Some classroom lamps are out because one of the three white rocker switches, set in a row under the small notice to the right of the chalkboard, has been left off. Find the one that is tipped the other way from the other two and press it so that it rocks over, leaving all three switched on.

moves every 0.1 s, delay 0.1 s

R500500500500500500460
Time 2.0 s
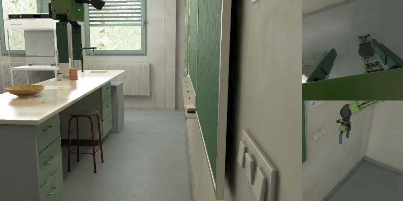C510 R449513458500600500494500400104e351394435

R505503496500500499460
R512508490500500498460
R522514483500500496460
R531519477499500494460
R536523472499500492460
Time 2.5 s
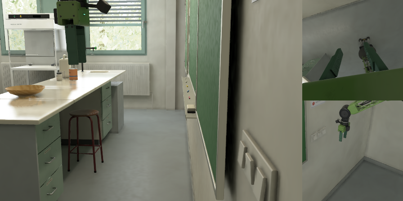C510 R458519452506600500494500400047e356398432

R540524469500501491460
R541524468500501491468
R542525467499500491500
R543526468499500491500
R543525468499500491500
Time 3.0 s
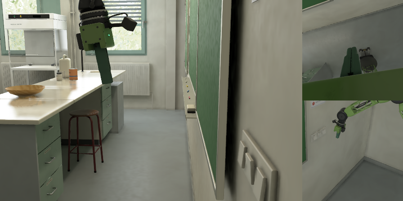C510 R480532435521598499493500400000e371407425

R543524468499500491500
R543524469499500491500
R544524468499501490500
R544524469499501490500
R544523469499500491500
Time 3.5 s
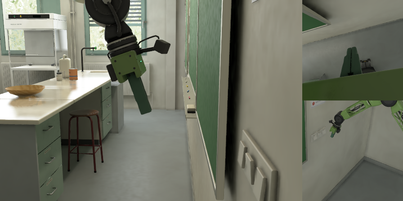C510 R503545418536593497492500400000e386420417

R545522470499500491500
R546521470500500490500
R547520472500500490500
R545518474499501491500
R542516478499501492500
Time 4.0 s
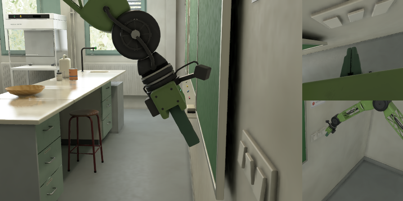C510 R527556402549587496492500400000e401436409

R537511483499500493500
R531508487500500494500
R524505492500500495500
R518503495
R513500498
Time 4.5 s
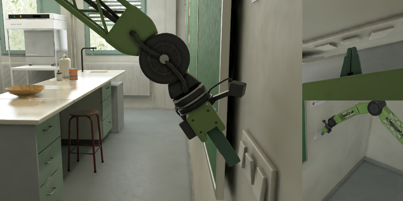C510 R543561396557582496492500400000e409448405

R509500499
R506501499
R504500499
R499501500
R491501501
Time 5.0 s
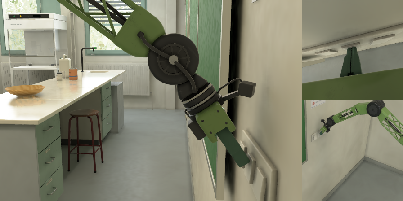C510 R545561395557582496492500400000e410450405

R481500502
R473499503
R478499502
R489500501
hold
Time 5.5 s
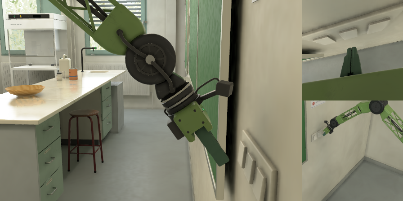C510 R535560396557582496492500400000e405443405

hold
hold
hold
R492496500500500501540
R482491501500500503540
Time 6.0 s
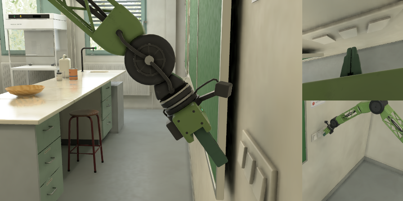C510 R534561396556582496492500400002e404441405

R472486502500500505540
R467485503500500506540
R466484503501500507540
R467484503501500507540
R475489502500500505540
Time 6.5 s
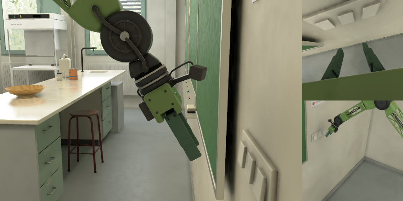C510 R517552398548588496492500400069e394429406

R483493502500500503535
R492497501
hold
R500500500500500501500
hold
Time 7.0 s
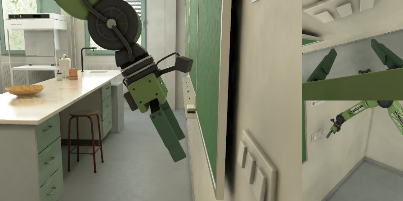C510 R513550398545589496492500400104e391426406

hold
hold
hold
hold
hold
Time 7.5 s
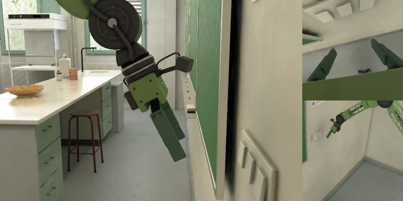C510 R513550398545589496492500400104e391426406

hold
hold
hold
